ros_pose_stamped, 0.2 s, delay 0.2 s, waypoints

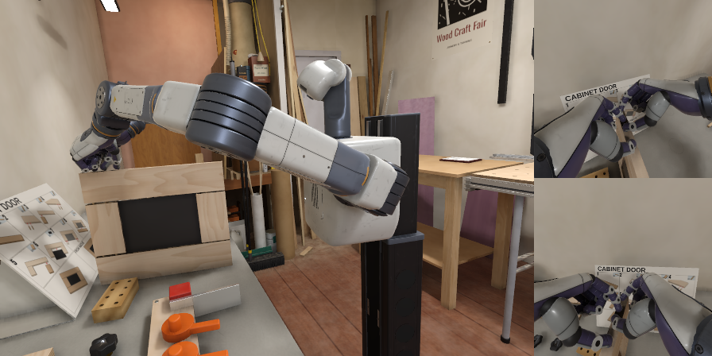R 691 -38 322, 2 63 -78, 100 -1 2, 17, tips 18 25 123, 17 70 124, 6 44 71, -10 41 63, -21 39 57. L 664 -27 322, 1 -63 -78, -100 0 -2, 23, tips 18 -20 124, 17 -73 125, 6 -43 74, -10 -40 66, -21 -39 60. Base. Camera 359 720 386, -15 -97 -18, -98 16 -8
right_pose: {position: {x: 0.6910, y: -0.0380, z: 0.3221}, orientation: {x: -0.666, y: -0.668, z: -0.244, w: 0.226}}
right_gripper: {position: 0.0170}
right_thumb: {thumb_x: 0.0180, thumb_y: 0.0249, thumb_z: 0.1231}
right_index: {index_x: 0.0167, index_y: 0.0703, index_z: 0.1244}
right_middle: {middle_x: 0.0063, middle_y: 0.0435, middle_z: 0.0711}
right_ring: {ring_x: -0.0096, ring_y: 0.0407, ring_z: 0.0632}
right_little: {little_x: -0.0210, little_y: 0.0391, little_z: 0.0570}
left_pose: {position: {x: 0.6639, y: -0.0266, z: 0.3222}, orientation: {x: 0.664, y: -0.669, z: 0.242, w: 0.229}}
left_gripper: {position: 0.0228}
left_thumb: {thumb_x: 0.0180, thumb_y: -0.0203, thumb_z: 0.1240}
left_index: {index_x: 0.0169, index_y: -0.0728, index_z: 0.1250}
left_middle: {middle_x: 0.0064, middle_y: -0.0433, middle_z: 0.0741}
left_ring: {ring_x: -0.0096, ring_y: -0.0405, ring_z: 0.0662}
left_little: {little_x: -0.0214, little_y: -0.0389, little_z: 0.0600}
base: {forward: 0.0000, left: 0.0000, turn_left: 0.000}

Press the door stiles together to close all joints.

right_pose: {position: {x: 0.6995, y: -0.0360, z: 0.2844}, orientation: {x: -0.671, y: -0.667, z: -0.230, w: 0.229}}
right_gripper: {position: 0.0243}
right_thumb: {thumb_x: 0.0146, thumb_y: 0.0193, thumb_z: 0.1239}
right_index: {index_x: 0.0151, index_y: 0.0737, index_z: 0.1251}
right_middle: {middle_x: 0.0063, middle_y: 0.0435, middle_z: 0.0713}
right_ring: {ring_x: -0.0097, ring_y: 0.0407, ring_z: 0.0639}
right_little: {little_x: -0.0211, little_y: 0.0393, little_z: 0.0584}
left_pose: {position: {x: 0.6733, y: -0.0301, z: 0.2838}, orientation: {x: 0.669, y: -0.668, z: 0.228, w: 0.232}}
left_gripper: {position: 0.0282}
left_thumb: {thumb_x: 0.0124, thumb_y: -0.0161, thumb_z: 0.1243}
left_index: {index_x: 0.0144, index_y: -0.0774, index_z: 0.1259}
left_middle: {middle_x: 0.0063, middle_y: -0.0434, middle_z: 0.0732}
left_ring: {ring_x: -0.0101, ring_y: -0.0405, ring_z: 0.0660}
left_little: {little_x: -0.0209, little_y: -0.0386, little_z: 0.0595}
